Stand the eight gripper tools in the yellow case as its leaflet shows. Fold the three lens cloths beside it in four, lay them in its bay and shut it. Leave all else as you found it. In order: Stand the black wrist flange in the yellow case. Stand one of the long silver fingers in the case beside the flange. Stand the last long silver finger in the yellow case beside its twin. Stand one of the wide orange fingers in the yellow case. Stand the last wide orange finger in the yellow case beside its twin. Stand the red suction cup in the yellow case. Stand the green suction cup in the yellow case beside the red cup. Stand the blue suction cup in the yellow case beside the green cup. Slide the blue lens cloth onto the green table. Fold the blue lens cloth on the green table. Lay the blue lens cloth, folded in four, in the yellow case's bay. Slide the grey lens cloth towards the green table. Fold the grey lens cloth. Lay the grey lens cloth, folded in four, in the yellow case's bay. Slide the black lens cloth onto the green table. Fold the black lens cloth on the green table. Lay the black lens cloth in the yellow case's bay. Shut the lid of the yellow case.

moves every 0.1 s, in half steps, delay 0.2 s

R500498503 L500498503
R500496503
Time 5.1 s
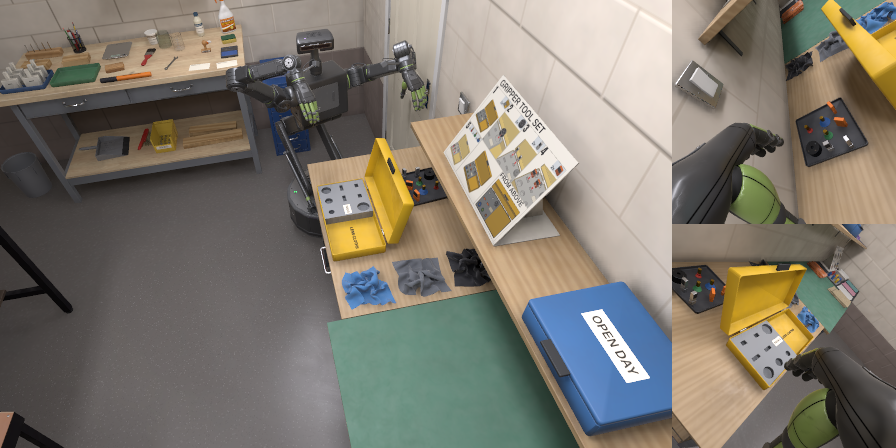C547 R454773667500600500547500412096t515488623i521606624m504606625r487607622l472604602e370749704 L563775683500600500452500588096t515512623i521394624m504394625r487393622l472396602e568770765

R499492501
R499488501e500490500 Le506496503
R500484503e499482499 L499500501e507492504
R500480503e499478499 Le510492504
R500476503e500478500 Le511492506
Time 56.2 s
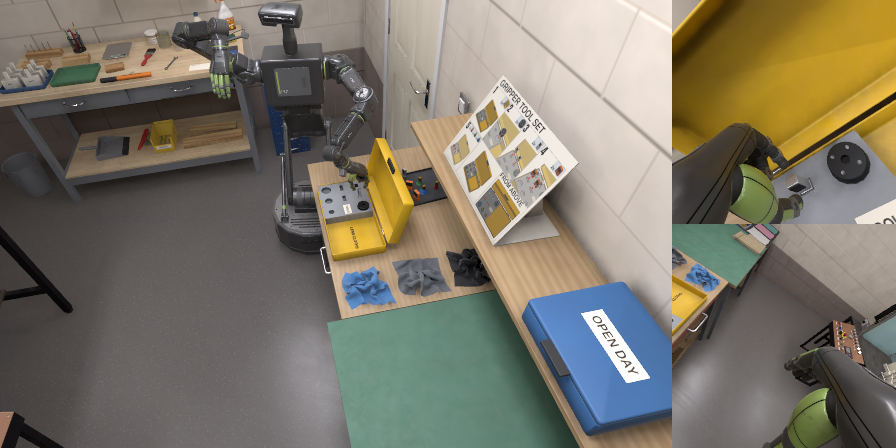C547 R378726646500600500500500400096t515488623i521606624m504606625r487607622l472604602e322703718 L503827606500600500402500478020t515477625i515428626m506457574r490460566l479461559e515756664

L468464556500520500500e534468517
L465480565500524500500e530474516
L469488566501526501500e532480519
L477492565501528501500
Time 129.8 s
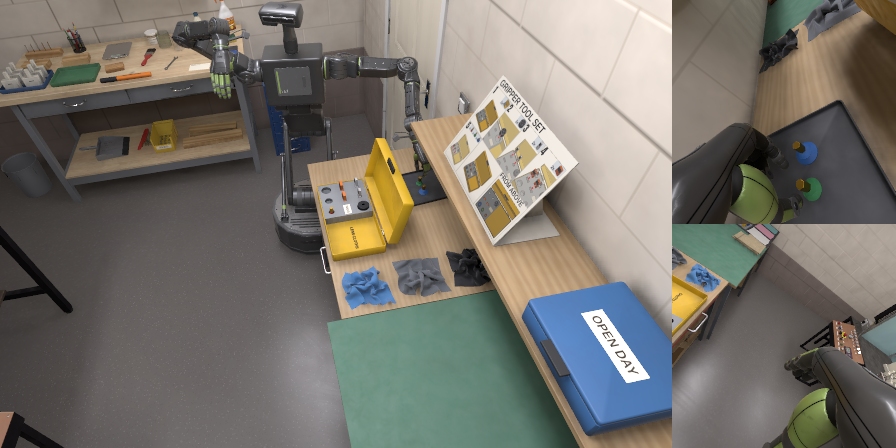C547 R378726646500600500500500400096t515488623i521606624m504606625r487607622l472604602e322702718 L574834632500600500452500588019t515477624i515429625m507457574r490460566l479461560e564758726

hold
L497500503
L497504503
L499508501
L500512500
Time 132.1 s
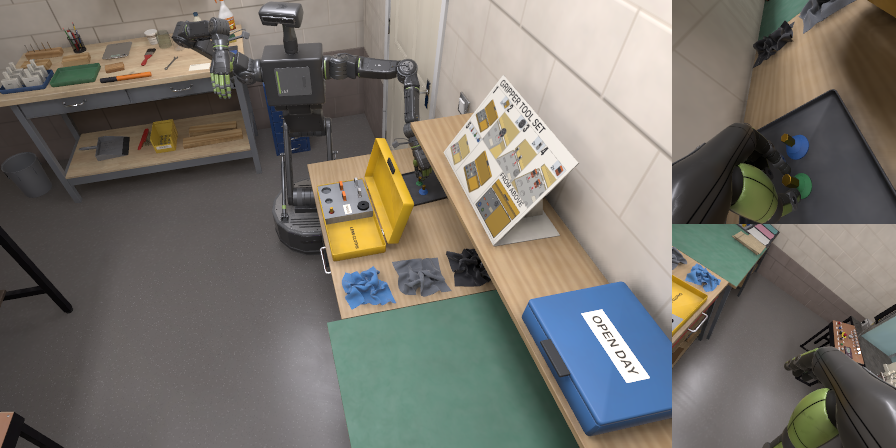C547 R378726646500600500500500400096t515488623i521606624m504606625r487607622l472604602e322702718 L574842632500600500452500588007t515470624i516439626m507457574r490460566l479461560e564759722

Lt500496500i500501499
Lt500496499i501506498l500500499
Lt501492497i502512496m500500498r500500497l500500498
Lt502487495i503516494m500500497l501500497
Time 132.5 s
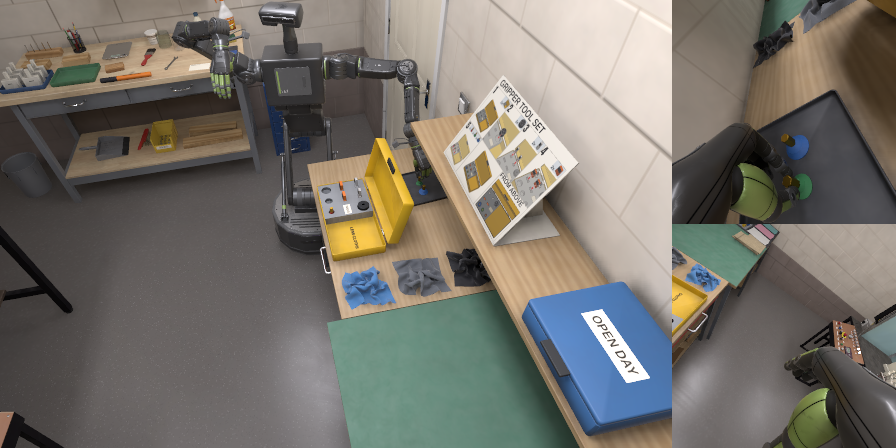C547 R378726646500600500500500400096t515488623i521606624m504606625r487607622l472604602e322702718 L574842632500600500452500588003t515467625i516442626m507457574r490460566l479461560e564759722

Lm500500497r500500497
Lt501486496m500500497r500500497l501500497
Lm500500497r500500497
Lt502486496m500500497r500500497l500500498
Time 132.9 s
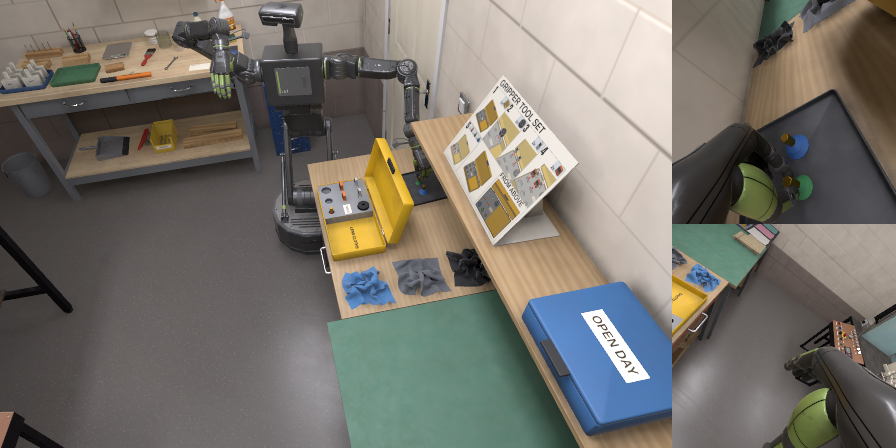C547 R378726646500600500500500400096t515488623i521606624m504606625r487607622l472604602e322702718 L574842632500600500452500588001t515467624i517445625m507457571r490460563l479461557e564759722

Lm500500497r500500497l500500498
hold
Lm500500497r500499498l500499498
hold
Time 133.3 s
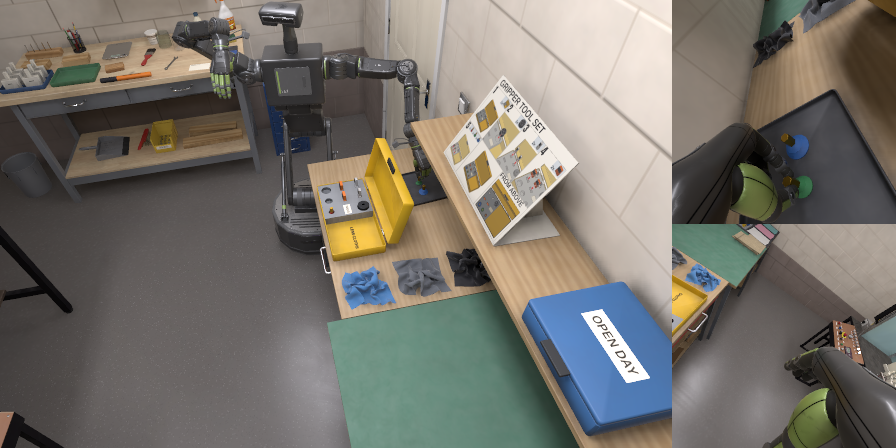C547 R378726646500600500500500400096t515488623i521606624m504606625r487607622l472604602e322702718 L574842632500600500452500588000t515466624i517446625m507457566r490461559l479461553e564759722

L497490503
L496480504i501513495m500499498r499499499l500499499
L497466506
L498452507
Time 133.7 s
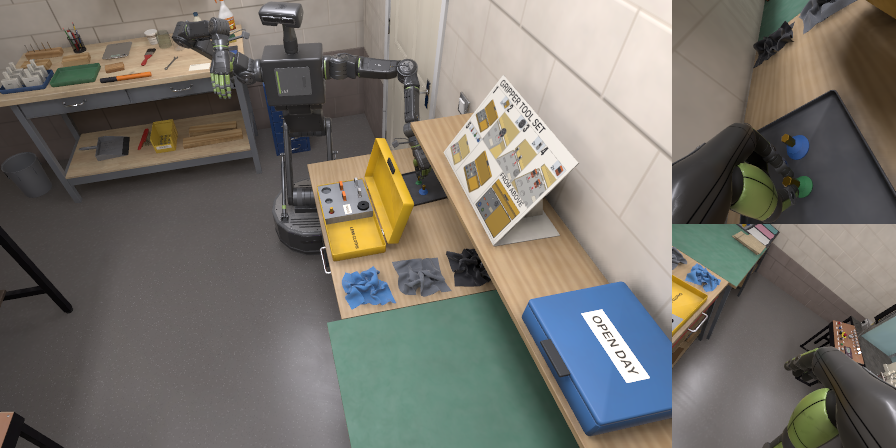C547 R379726646500600500500500400096t515488623i521606624m504606625r487607622l472604602e322702718 L574841632500600500452500588000t515466624i517446625m507456564r490459557l479460552e564759723

L491442514m500499500r500498499l500499499
L480438525
L467446541500502500500
L456464552500504500500
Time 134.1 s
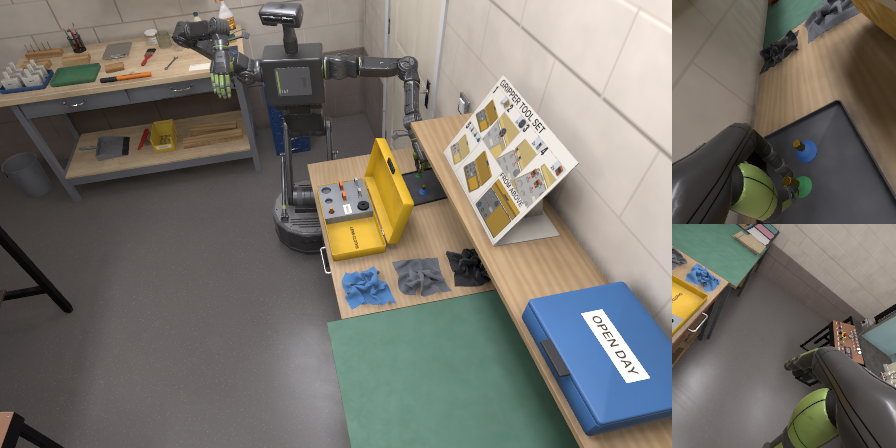C547 R378726646500600500500500400096t515488623i521606624m504606625r487607622l472604602e322702719 L572830635500600500452500588001t515466624i516446625m507455563r490458556l478458551e565758730

L448480556501506501500
L446486559501506501500
L446486559500506500500
L447486557500506500500
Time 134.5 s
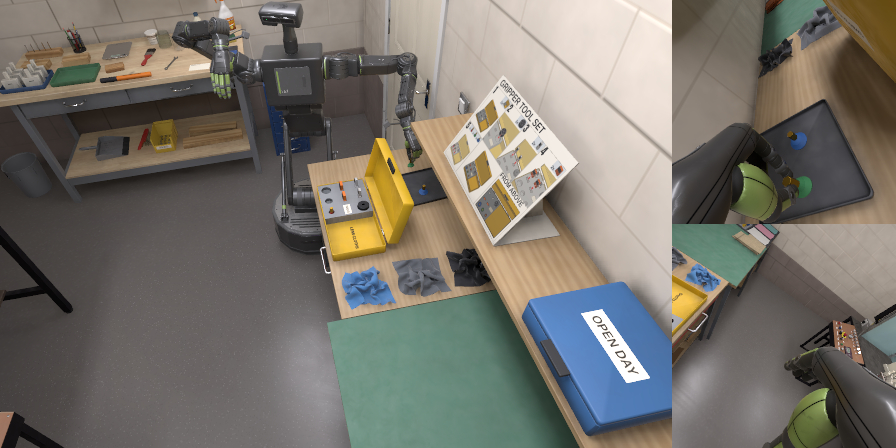C547 R378726646500600500500500400096t515488623i521606624m504606625r487607622l472604602e322702718 L562824647500600500455500589001t515466624i516446625m507455563r490457556l478458551e565760743

L444486554e492518549
L437488550501504501500e492518538
L430490537501506501500
L425492520
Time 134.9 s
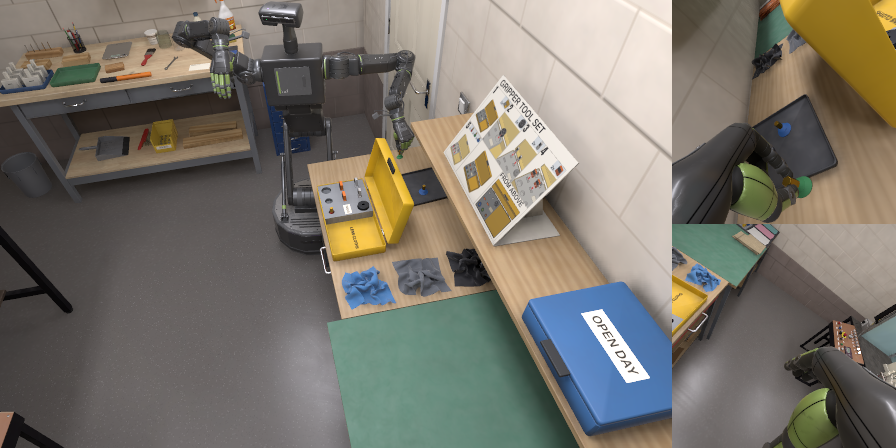C547 R378726647500600500500500400096t515488623i521606624m504606625r487607622l472604602e322702718 L549821659500600499458501591001t515466624i516446625m507455563r490457556l478458551e563763754

L422494503500504500500
L422498492500504500500
L422500486
L421498485501504501500
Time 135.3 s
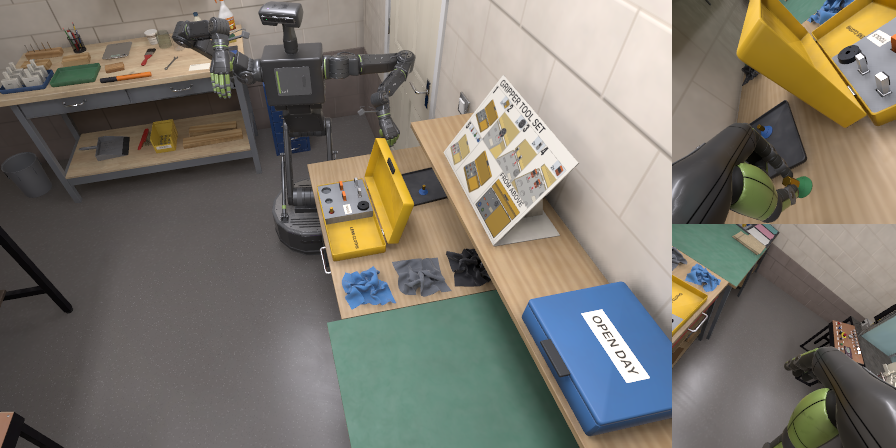C547 R378726647500600500500500400096t515488623i521606624m504606625r487607622l472604602e322702718 L533821660500600499461501592001t515466624i516446625m507455563r490457556l478458551e565762748

L421498485
L420498486500504500500
L420498486t503487496i502512495
L420496486500502500500e481480401
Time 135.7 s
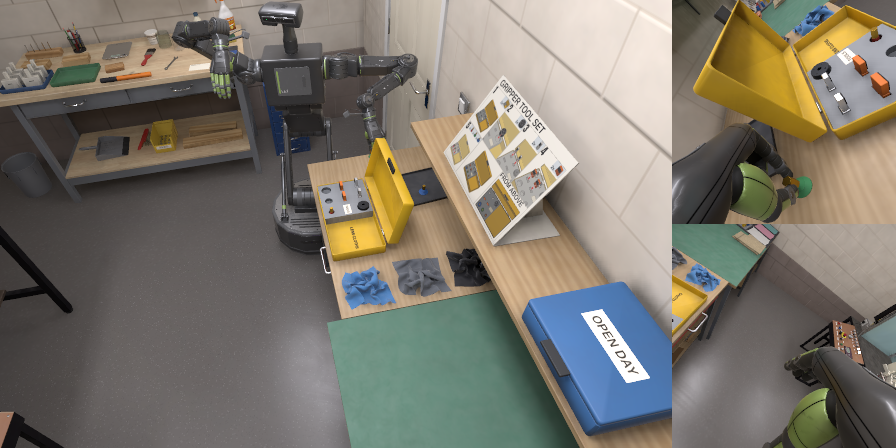C547 R378726646500600500500500400096t515488623i521606624m504606625r487607622l472604602e322702718 L516821657500600500463500593001t515466624i516446625m507455563r490457556l478458551e565758730

L422496486500504500500e473474401
L425498486
L425498486500502500500
L424498488500504500500
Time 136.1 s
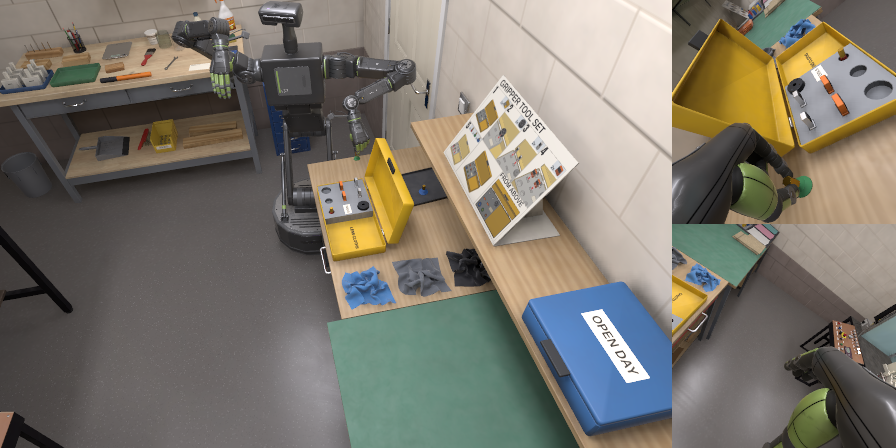C547 R378726646500600500500500400096t515488623i521606624m504606625r487607622l472604602e322702718 L499821654500600500465500594001t516466624i516445625m507455563r490457556l478458551e559753708

L425498481
L430500468500502500500e440492419
L440500455501504501500e446492436
L453500443500504500500e454494450
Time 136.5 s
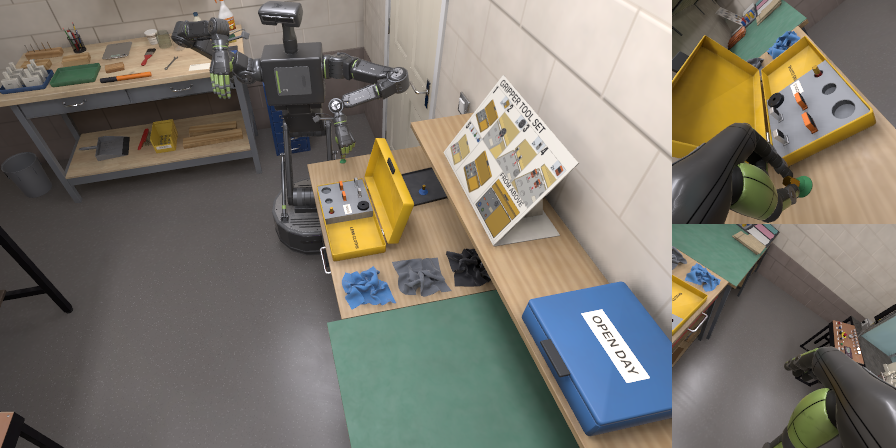C547 R378726646500600500500500400096t515488623i521606624m504606625r487607622l472604602e322702718 L483821649500600500467500594001t516466624i516445625m507455563r490457556l478458551e547752688

L461500434499504501500e457496458
L468502430499504501500e459498464
L471504430
L473504429500504500500
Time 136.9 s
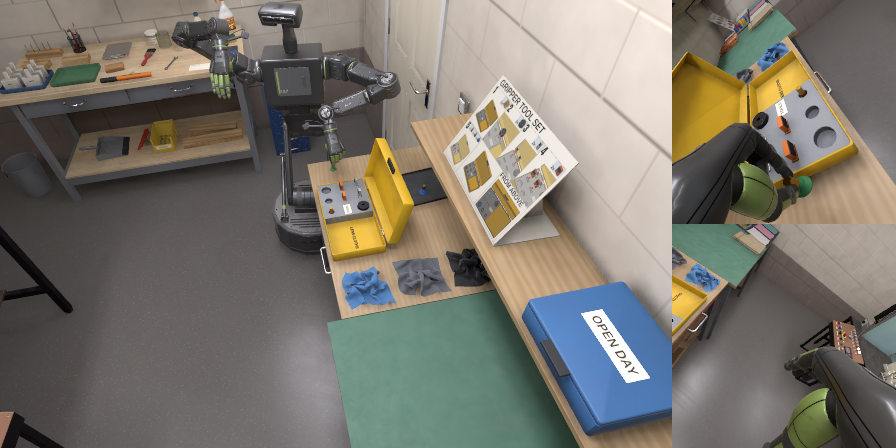C547 R378726646500600500500500400096t515488623i521606624m504606625r487607622l472604602e322702719 L474822634500600500470500595001t516466624i516445625m507455563r490457556l478458551e538751679

L475504429
L480506430497502500500
L488516431497502500500e468506478
L499522431499502501500
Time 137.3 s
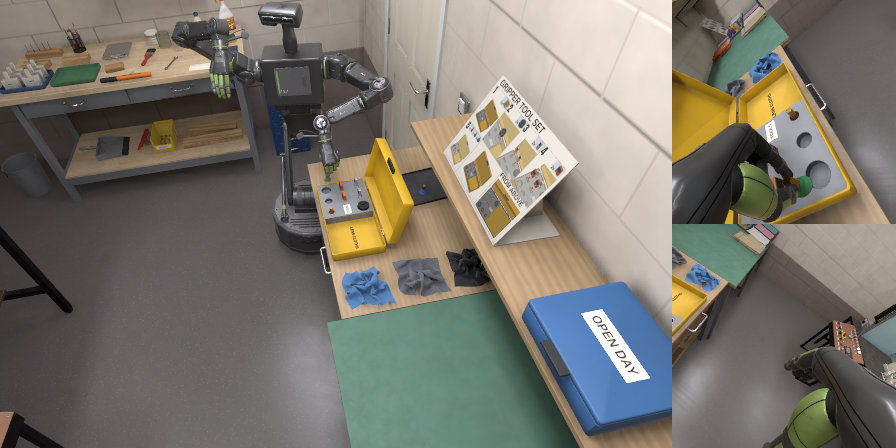C547 R378726646500600500500500400096t515488623i521606624m504606625r487607622l472604602e322702719 L468824618500600501472499596001t516466624i516445625m507455563r490457556l478458551e529753672

L506524435
L509524446
L510520459
L509514472
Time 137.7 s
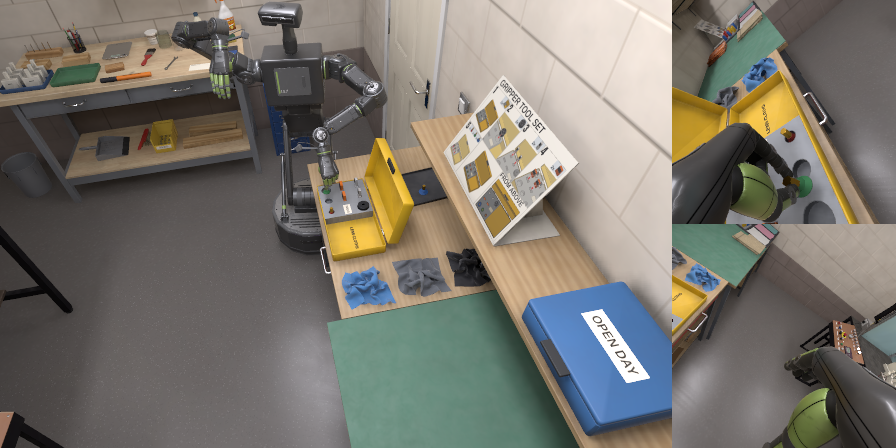C547 R378726646500600500500500400096t515488623i521606624m504606625r487607622l472604602e322702719 L468829604500600501473499596001t516466624i516445625m507455563r490457556l478458551e523756669

L506508483
hold
hold
hold
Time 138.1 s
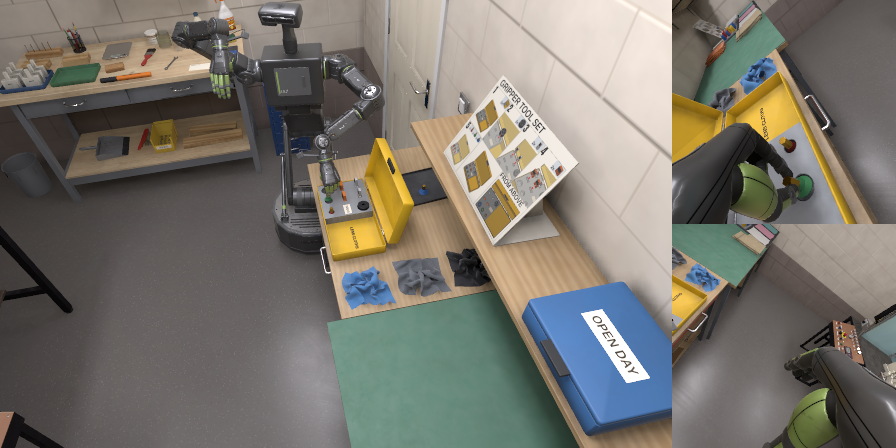C547 R378726646500600500500500400096t515488623i521606624m504606625r487607622l472604602e322702719 L469832599500600500473500596001t516466624i516445625m507455563r490457556l478458551e522758668

L501498501
L501500501
L503502500
L504504501
L504506501
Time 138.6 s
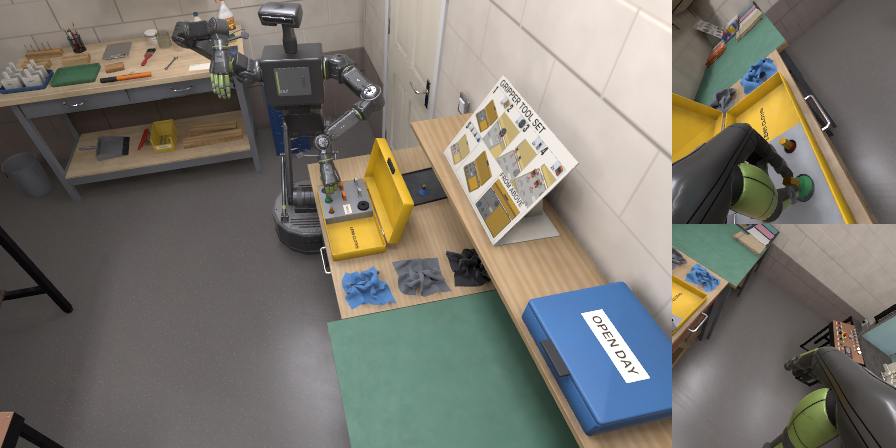C547 R378726646500600500500500400096t515488623i521606624m504606625r487607622l472604602e322702719 L469832599500600500473500596001t516466624i516445625m507455563r490457556l478458551e522758668

L504504501
hold
hold
hold
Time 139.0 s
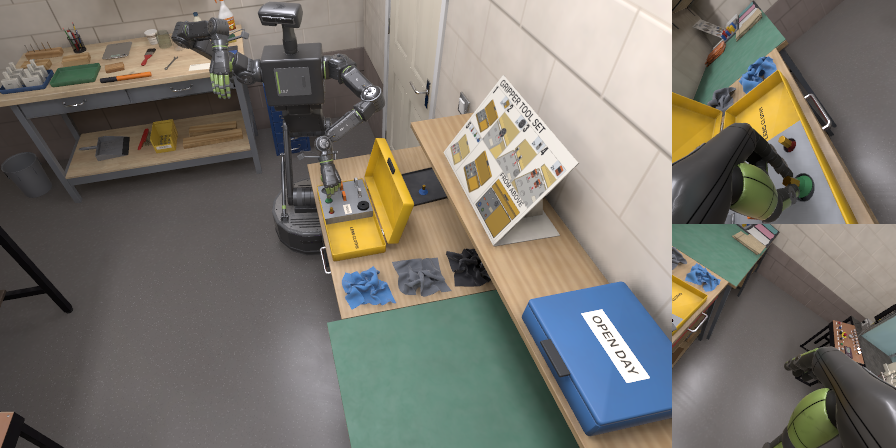C547 R378726646500600500500500400096t515488623i521606624m504606625r487607622l472604602e322702719 L470833599500600500473500596001t516466624i516445625m507455563r490457556l478458551e522759668

hold
L501498501
L503498503
hold
L503498503
L501498501
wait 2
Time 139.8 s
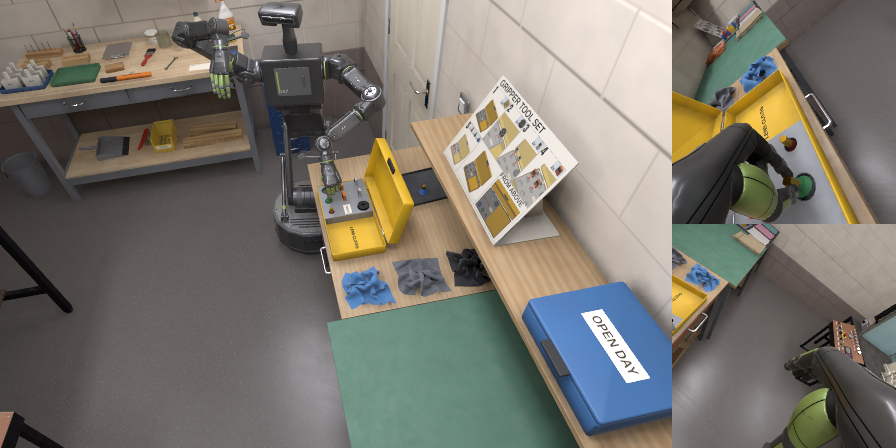C547 R378726646500600500500500400096t515488623i521606624m504606625r487607622l472604602e322702719 L470833599500600500473500596001t516466624i516445625m507455563r490457556l478458551e522759668

hold
L500500503
L499504501
L499506501
L501506501
L503510503
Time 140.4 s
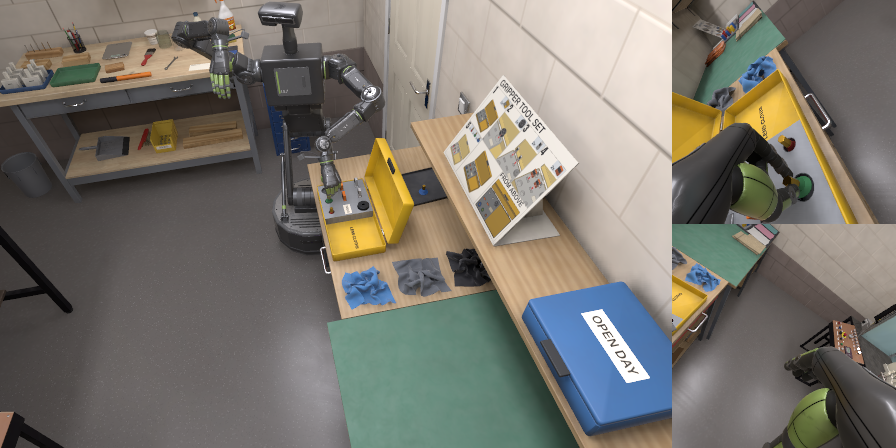C547 R378726646500600500500500400096t515488623i521606624m504606625r487607622l472604602e322702719 L470834599500600500473500596000t516466624i516446625m507455563r490457556l478458551e522760668

L506512503
L506512503
L501506501e494498497
L500504503t500487496i502512496
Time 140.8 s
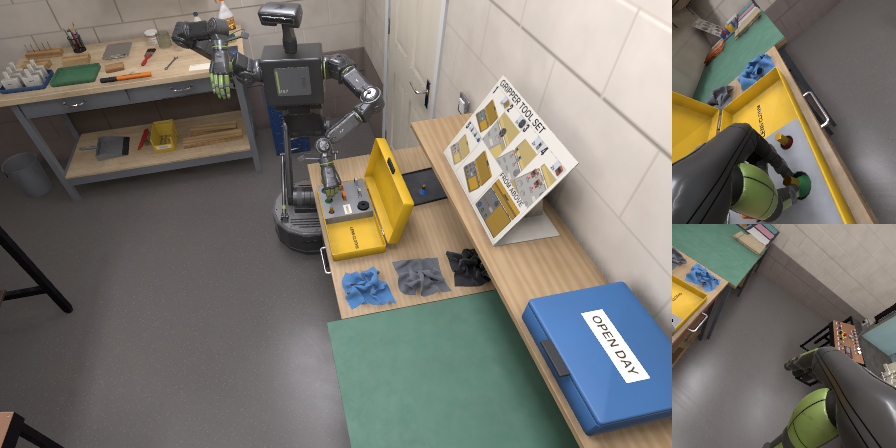C547 R378726646500600500500500400096t515488623i521606624m504606625r487607622l472604602e322702719 L470836599500600500473500596001t516466624i516446625m507455563r490457556l478458551e522761668

L500500500
L501502501
hold
hold
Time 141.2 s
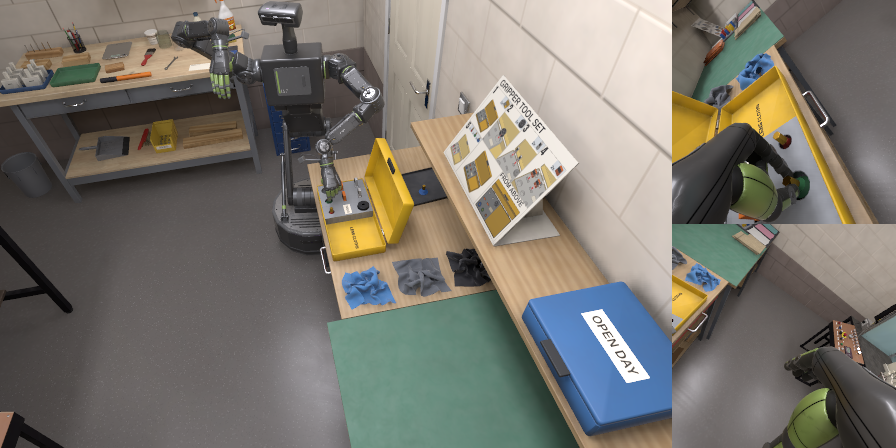C547 R378726646500600500500500400096t515488623i521606624m504606625r487607622l472604602e322702719 L470837599500600500473500596000t515465624i516445625m507455563r490457556l478458551e521761667

hold
Lt501493498i501506498
Lt500499500i500499500
Lt500502500i500498500
Lt500504500i500496500
Lt500510500i499487500m500500502r500501502l500501501
Lt500513500i499485499m500502506r500503503l501503503
